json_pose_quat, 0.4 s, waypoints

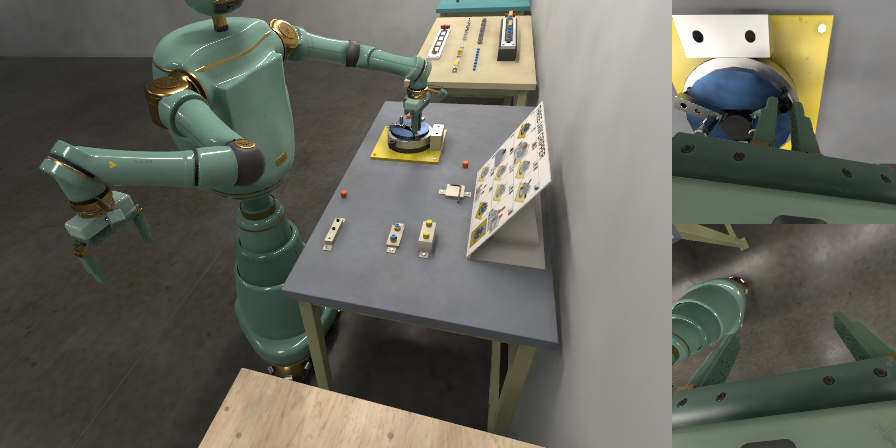R 162 -579 274, 0 0 -100, 0 -100 0, 110. L 448 415 103, 0 0 -100, -9 -100 0, 16. Base. Camera 855 -909 805, -40 67 -63, 89 44 -10
{"right": {"position": [0.162, -0.579, 0.274], "rotation": [0.000, 1.000, 0.000, 0.000], "gripper": 0.110}, "left": {"position": [0.448, 0.415, 0.103], "rotation": [0.001, 0.999, -0.047, -0.002], "gripper": 0.016}, "base": [0.000, 0.000, 0.000]}

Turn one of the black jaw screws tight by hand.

{"left": {"rotation": [0.001, 0.908, 0.420, -0.002]}}
